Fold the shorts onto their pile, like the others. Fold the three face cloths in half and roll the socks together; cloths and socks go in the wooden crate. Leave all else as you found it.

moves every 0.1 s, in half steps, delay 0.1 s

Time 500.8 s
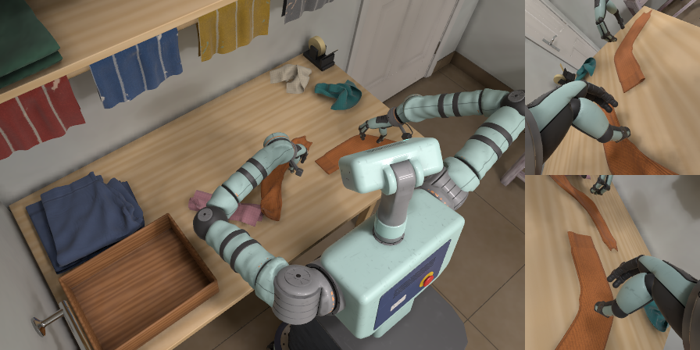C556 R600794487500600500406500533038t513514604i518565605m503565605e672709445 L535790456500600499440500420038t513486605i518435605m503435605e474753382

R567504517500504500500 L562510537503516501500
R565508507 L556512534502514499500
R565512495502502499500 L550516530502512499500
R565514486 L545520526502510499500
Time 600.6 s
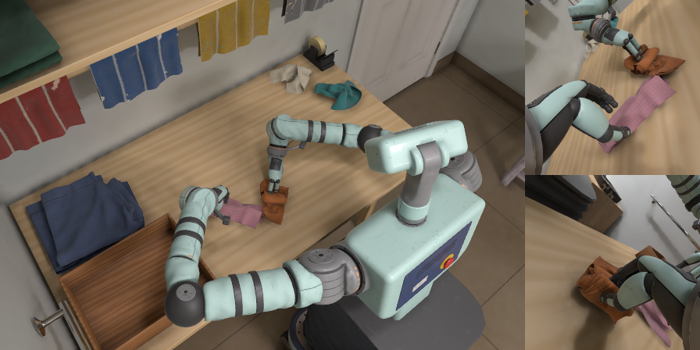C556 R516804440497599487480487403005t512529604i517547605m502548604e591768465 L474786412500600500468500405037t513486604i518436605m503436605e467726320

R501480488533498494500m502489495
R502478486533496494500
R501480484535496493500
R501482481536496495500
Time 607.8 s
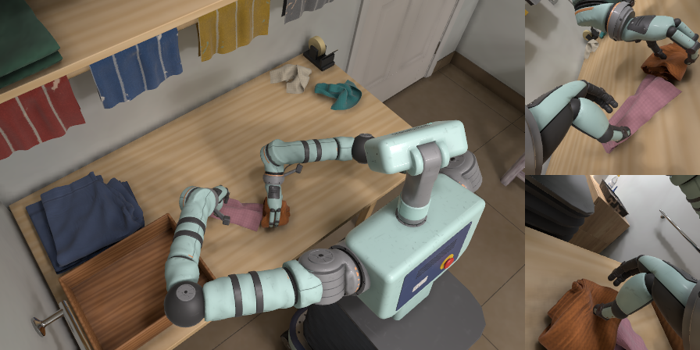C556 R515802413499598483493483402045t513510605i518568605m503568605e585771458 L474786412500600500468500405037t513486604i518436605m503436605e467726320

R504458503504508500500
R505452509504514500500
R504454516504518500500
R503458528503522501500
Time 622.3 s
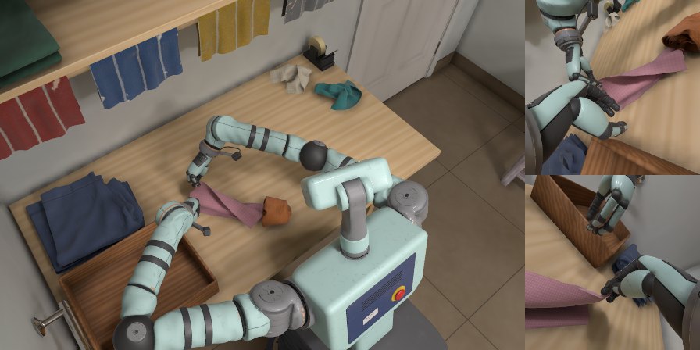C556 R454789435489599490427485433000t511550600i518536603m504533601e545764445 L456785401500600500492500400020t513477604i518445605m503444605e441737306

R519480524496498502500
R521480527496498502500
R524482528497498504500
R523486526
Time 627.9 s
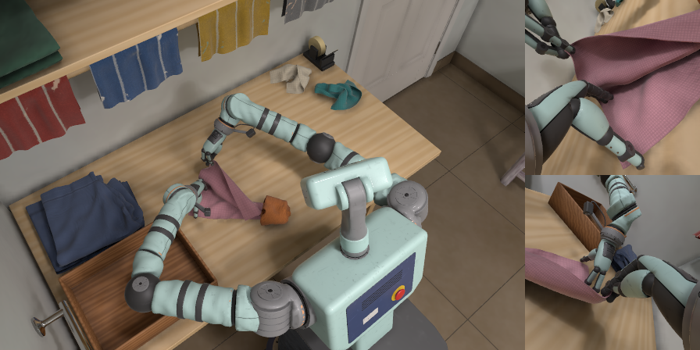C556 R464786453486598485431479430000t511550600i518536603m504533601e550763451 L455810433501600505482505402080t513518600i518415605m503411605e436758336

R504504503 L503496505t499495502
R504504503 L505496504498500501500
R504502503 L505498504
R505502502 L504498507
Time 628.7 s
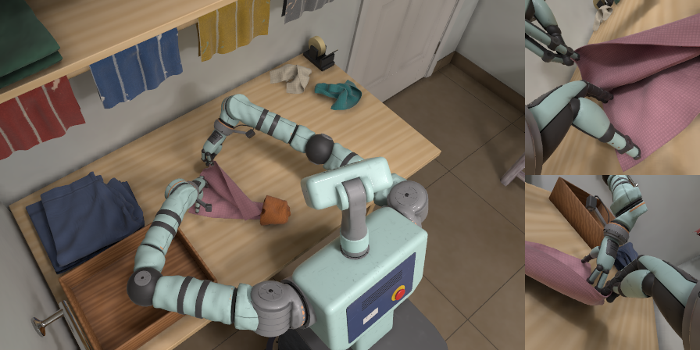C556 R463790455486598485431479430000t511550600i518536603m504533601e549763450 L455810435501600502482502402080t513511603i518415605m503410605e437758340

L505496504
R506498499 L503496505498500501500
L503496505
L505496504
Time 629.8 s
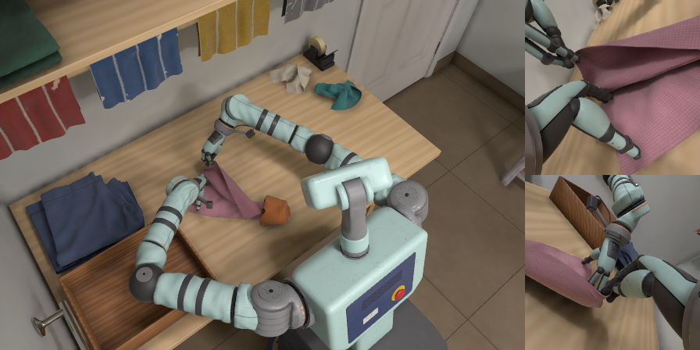C556 R463790455486598485431479430000t511550600i518536603m504533601e549763450 L456811438500600502482502402080t513511603i518415605m503410605e437759342

L505488493t500488501i500509499m500512500
L506488490503500501500t500488500i500507499m500512500
L508490489t500488500i500508499m500512500
L510492488502500499500t500487500i500511500m500512500
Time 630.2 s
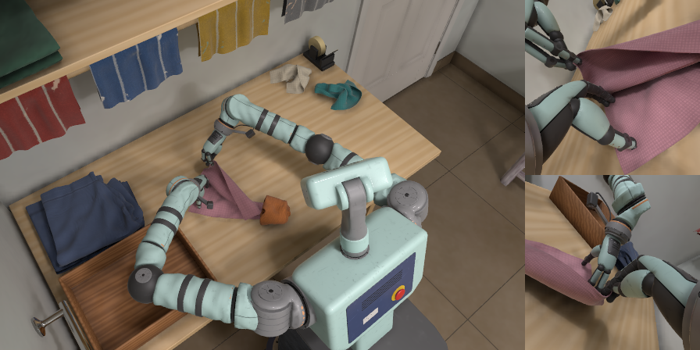C556 R463790455486598485431479430000t511550600i518536603m504533601e549763450 L456809436500600502482502402064t513499604i517424605m503422605e437758341

L512494489t500487500i500512500m500512500
L514496488t500494500i500503500m500502500
L518496486502500499500t501481497i500511498m500506499
L519496485t500499500i500504500m500504500
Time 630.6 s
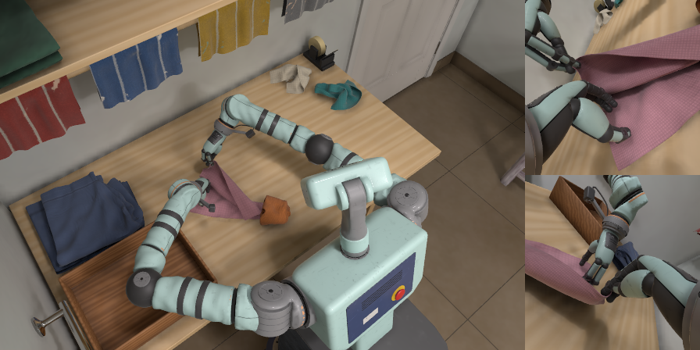C556 R463790455486598485431479430000t511550600i518536603m504533601e549763450 L458808434501600503482503402038t513486604i517435605m503435605e436757339

L520496487t500499500m500505500
L520496487t500493499i500505500m500503500
L520496487t500501500i501500500m500501500
L521498489503500501500i500499500
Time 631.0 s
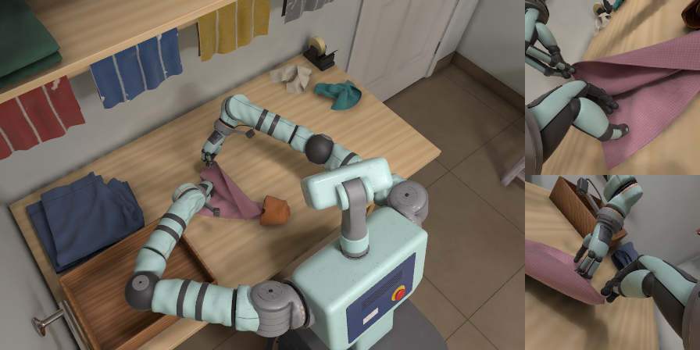C556 R463790455486598485431479430000t511550600i518536603m504533601e549763450 L462808431501600504482504402027t513480604i517441605m503439605e436757336

L520498490
L518498491
L519498493
L519498493
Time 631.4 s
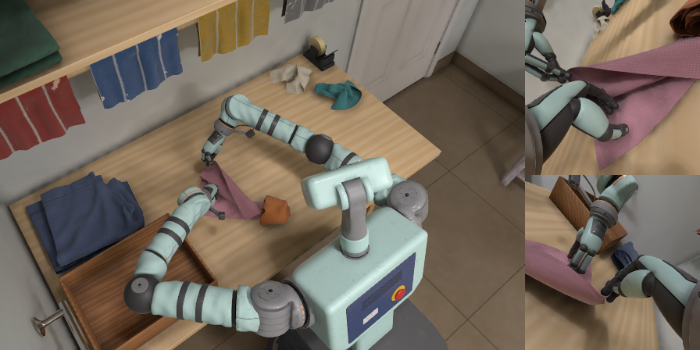C556 R463790455486598485431479430000t511550600i518536603m504533601e549763450 L466808429501600506482506402029t513481604i517440605m503439605e436757335

L517500493502500499500
L515500494
L512500496
L508498498
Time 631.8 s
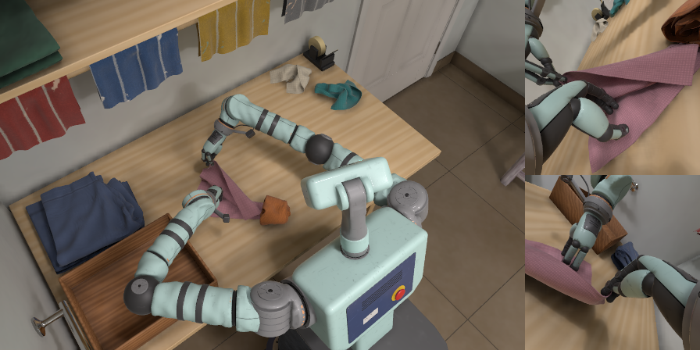C556 R463790455486598485431479430000t511550600i518536603m504533601e549763450 L469809428501600506482507402029t513481604i517440605m503439605e436757334

hold
hold
L502498499
L502502499
L502506499
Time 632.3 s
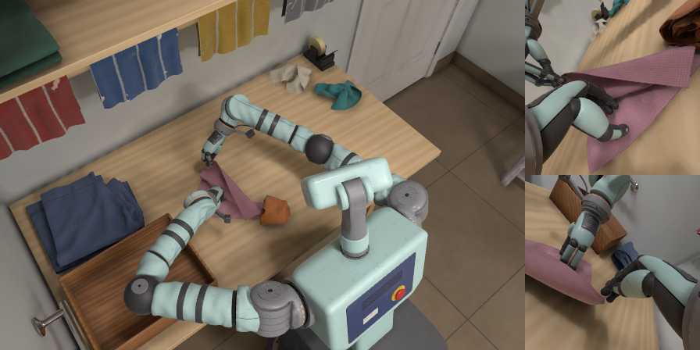C556 R463790455486598485431479430000t511550600i518536603m504533601e549763450 L470809427501600506482506402029t513481604i517440605m503439605e436758335

L504506500
hold
hold
L502500499t501501501
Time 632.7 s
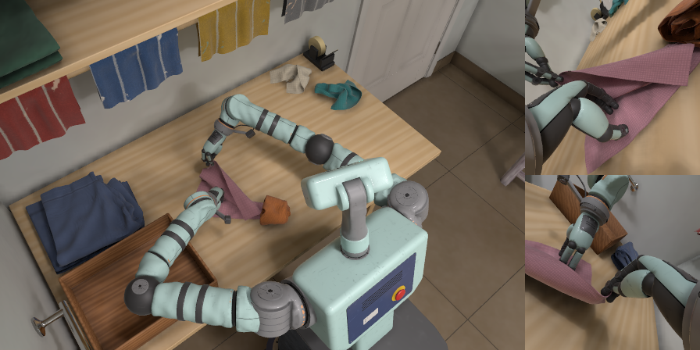C556 R463790455486598485431479430000t511550600i518536603m504533601e549763450 L470810427501600506482506402029t512482604i517440605m503439605e436758335

R504496498
hold
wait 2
R505498497 L504500503504500500500t501507500i500495500m500495500
R505498497499500503500 L505500504506502499500t501514500i500490500m500490500
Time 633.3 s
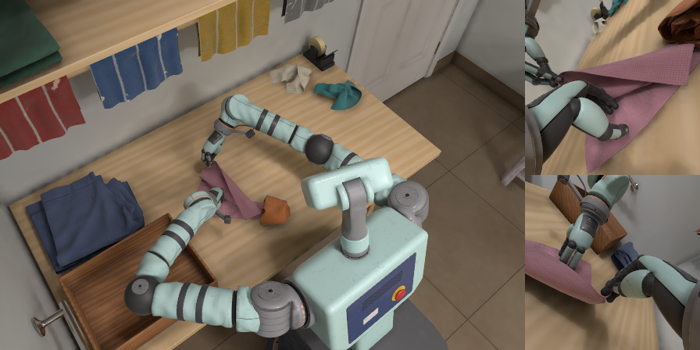C556 R463790455486598485431479430000t511550600i517536603m504533601e549763450 L470810427501600507482507402029t513482604i517440605m503439605e436758335

R506498499 L503502505t501521499i500485500m500485500
R506498499 L503502505498500501500t501528498i500483500m500483500
R508498498 L505504504t501531494i500482499m500482500
L503504505498500501500t501528491i500487499m500486500
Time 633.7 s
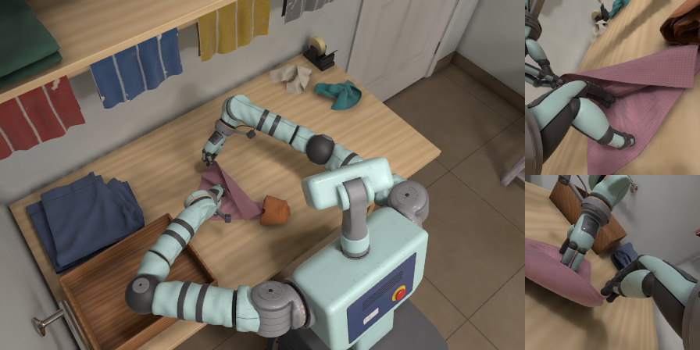C556 R464790455485598485431478430000t511550600i517536603m504533601e550764450 L470810429501600507481507402068t513503604i517422605m503422605e436759335

R505498497 L503502505498500501500i500492499
R505498497 L503498505t501508495
L505496504498500501500t501493504
R508498498 L505496504t500488507
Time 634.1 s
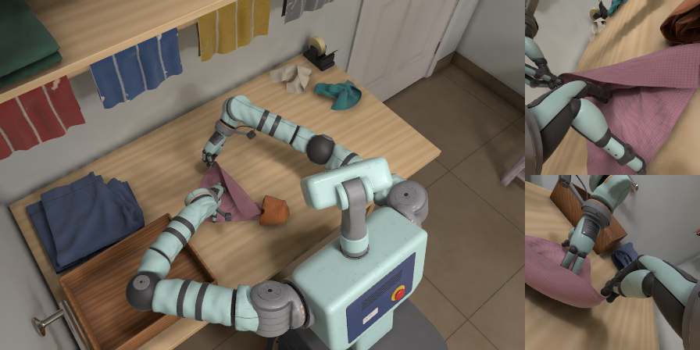C556 R464791455485598485431479430000t511550600i517536603m504533601e550765451 L470811430501600506481506402080t514524596i518411604m503411605e436759337

L503496505t500488506
L504496507498500501500t498493503
R505498497 L504498507t498494502
L505498504t498495502
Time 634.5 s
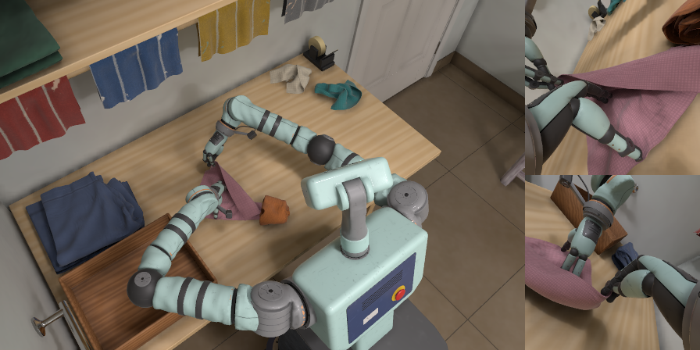C556 R464791455485598485431478430000t511550600i517536603m504533601e551765451 L470811432500600504481504402080t514513602i518411604m503411605e436759339

R508498498 L505498504500498500500
L503498505t499495501
L503498505498500501500t500496501
R504500498 L503500505
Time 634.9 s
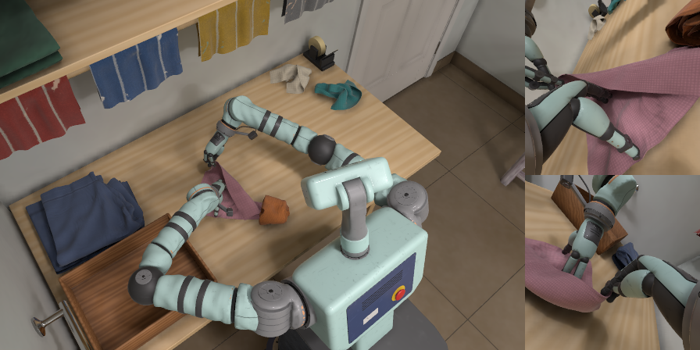C556 R465791455485598485431478430000t511550600i517536603m504533601e551766452 L471811433500600503482503402080t512511603i518411604m503411605e437759341

L504498507
L504498507500500500500
R505496497 L505498504t501497501
L505498504
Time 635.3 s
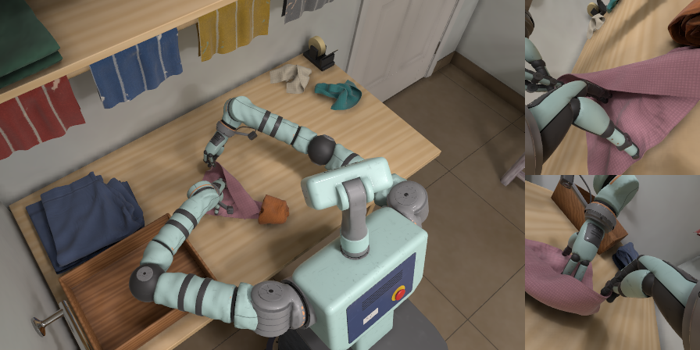C556 R465791455485598485431478430000t511550600i517536603m504533601e551766452 L471811434500600502481502402080t512510603i518411604m503411605e437759343

L504498503500500500500
hold
Lt501498500
Lt501499500
Lt501497501i500503501m500503500
L500490491t500492501i500508501m500508500
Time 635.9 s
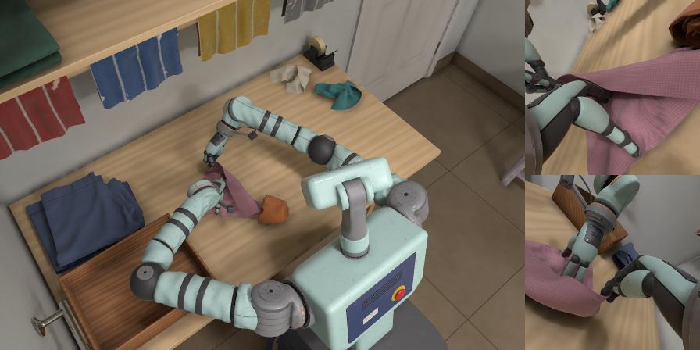C556 R465791455485598485431478430000t511550600i517536603m504533601e552766452 L471811435500600502481502402080t513509603i518411604m503411605e437759344

L495482482503500501500t500488501i500511501m500512500
L494476476504500500500i500512500m500512500
L492474472t500492501i500511500m500512500
L491470471i500511500m500512500
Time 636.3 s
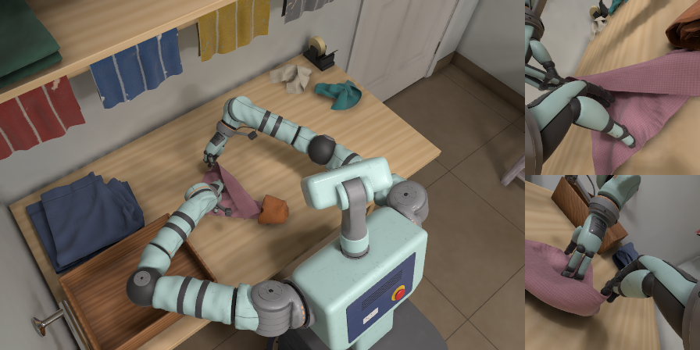C556 R465791455485598485431478430000t511550600i517536603m504533601e552766452 L470807431500600504481504402060t513497607i517424605m503424605e436757339

L491468469t500498498i500504500m500505500
L493466465t500493499i500504500m500505500
L495466464t500496500i500505500
L497468463497498499500t501482498i500515498m500509498
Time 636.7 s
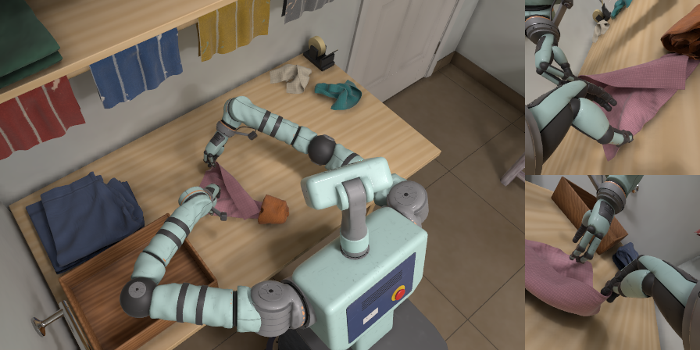C556 R465791455485598485431478430000t511550600i517536603m504533601e552766452 L467801423500600504481504402046t513491605i517432606m503433605e436752331

L500470462496498500500t500497500i500501500m500501500
L503470462496498500500t500491499i500504500m500502500
L504470464t500505501i500494501m500497501
L507474465498498501500t500504500
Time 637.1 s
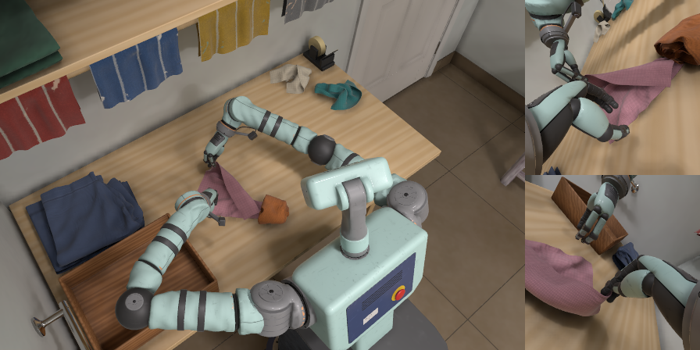C556 R465791454485598485431478430000t511550600i517536603m504533601e552766452 L467795415501600502483502401031t513482604i517439605m503436605e436747323

L507478467498498501500
L508480471497498499500
L508484476497498499500
L504490487
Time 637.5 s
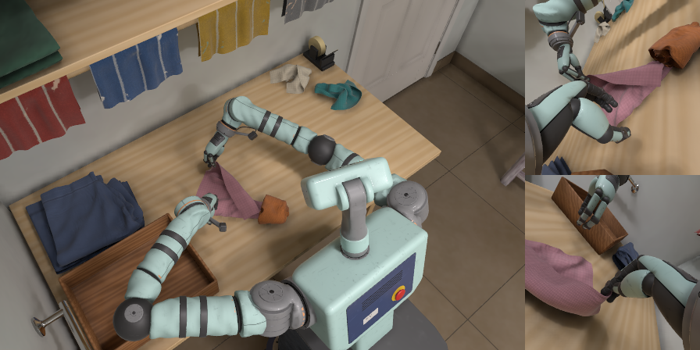C556 R465791454485598485431478430000t511550600i517536603m504533601e552766452 L468790408500600501485501401039t513487604i517435606m503435605e437743316

L504494495
hold
hold
R500492491
R494488485
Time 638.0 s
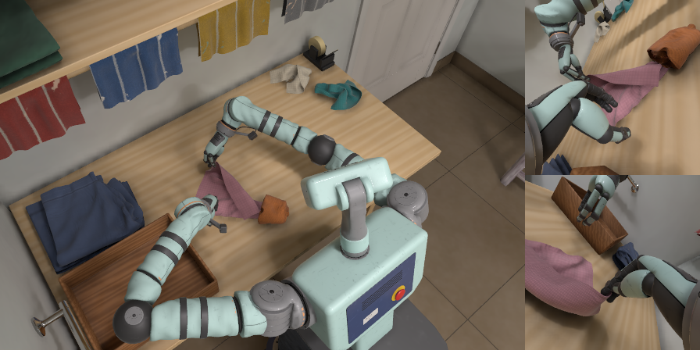C556 R465791455485598485431478430000t511550600i517536603m504533601e552766452 L468790407500600501485501401039t513487604i517435606m503435605e438742315

R492488480500498500500
R491490478498498501500
R489490474499498503500
R491492473499498503500
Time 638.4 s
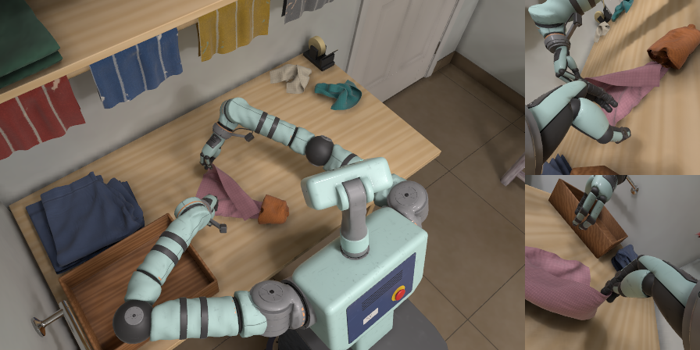C556 R462790451485598484432478430000t511550600i517536603m504533601e549765450 L468790407500600501485501401039t513487604i517435606m503435605e438742315

R490494472499498503500
R487496471498496501500
R488500468496496502500
R488504468
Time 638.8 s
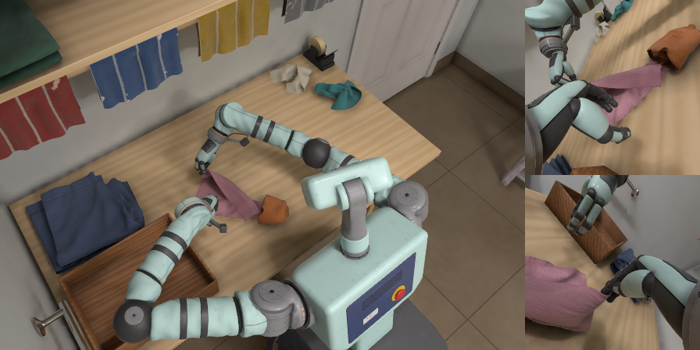C556 R458789445484597483434477429000t511551600i517536603m504533601e546764446 L468790407500600501485501401039t513487604i517435606m503435605e438742315

R489510470499498503500
R490514467499498503500
R491520469497498504500
R491520471497496504500
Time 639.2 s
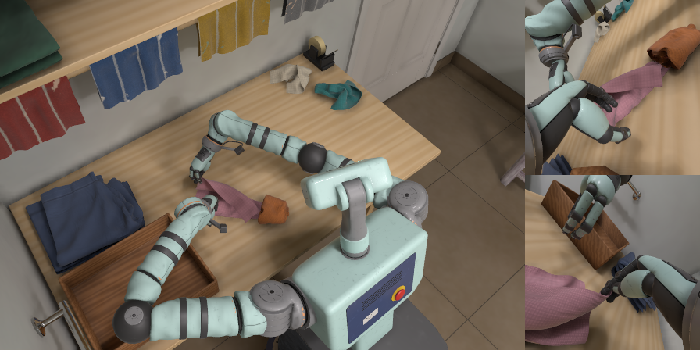C556 R454792438483597481436475428000t511551600i517536603m504533601e544765443 L468790407500600501485501401039t513487604i517435606m503435605e438742315

R495520473
R495518473498500501500e494502488
R497518477496500502500
R499518480
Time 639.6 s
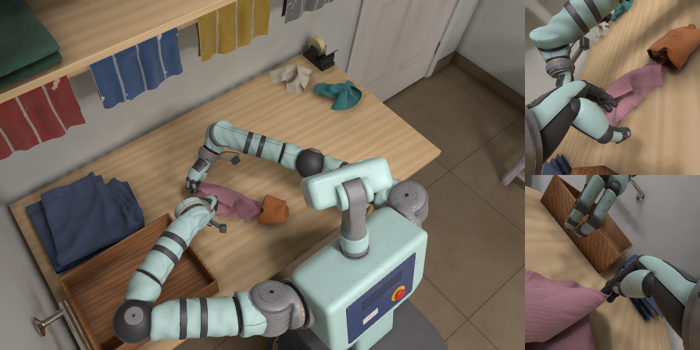C556 R452797432482596479437473427000t511551600i517536603m504533601e542767440 L468790407500600501485501401039t513487604i517435606m503435605e438742315

R499518480499500503500
R500518482499500503500
R502516486
R502512487498500501500
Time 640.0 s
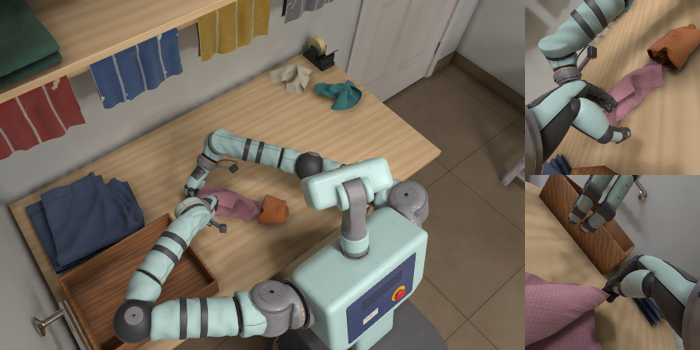C556 R450802428481596478438471427000t511551600i517536603m504533601e542770438 L468790407500600501485501401039t513487604i517435606m503435605e438742315

R504504491
hold
hold
hold
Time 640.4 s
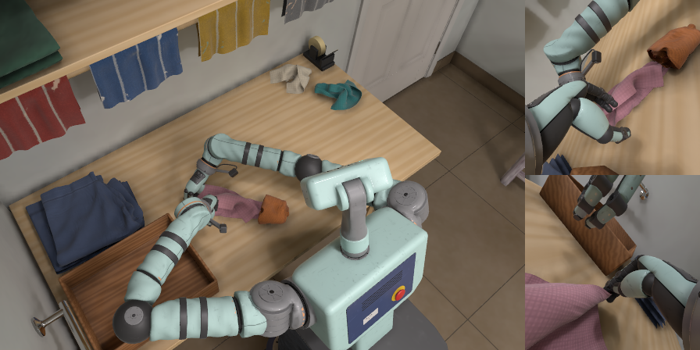C556 R450804426480595477438470428000t511551600i517536603m504533601e542772437 L468790407500600501485501401039t513487604i517435606m503435605e438742315

L519500506t500497500i500504500m500503500
L536504513503500501500t500494500i500506500m500505500
L546510519507500501500i500506500m500505500
L552514522507500501500t500496500i500506500m500505500
